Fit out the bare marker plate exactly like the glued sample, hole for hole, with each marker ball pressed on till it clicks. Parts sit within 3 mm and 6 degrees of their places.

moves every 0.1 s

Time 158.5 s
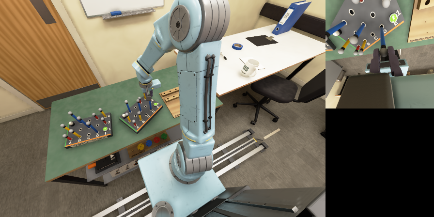C554 R480632367500600500590500543017e519523323

R500509500
R500509501
R500506501
R500505500
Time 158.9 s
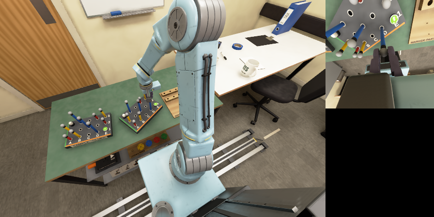C554 R480635367500600500590500543017e518524326

R500504500
R500502500
hold
hold
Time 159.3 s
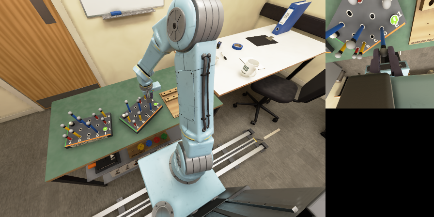C554 R480636367500600500590500543017e518524327

R500505500e503503505
R500510500e501505509
R500510500
R500507500
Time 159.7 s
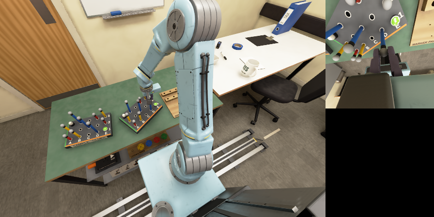C554 R480640367500600500590500543017e518526329

R500504500
hold
hold
R500501500500500500513
hold
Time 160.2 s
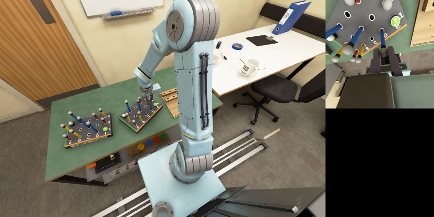C554 R480640367500600500590500543018e517526330

hold
hold
hold
hold
R499498499
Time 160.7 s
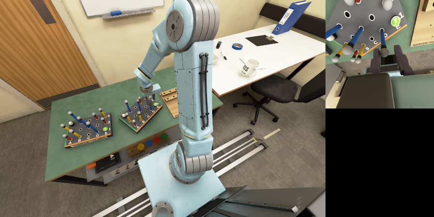C554 R480640367500600500590500543030e517526330

R499495499
R499488499
R500481499
R502473496
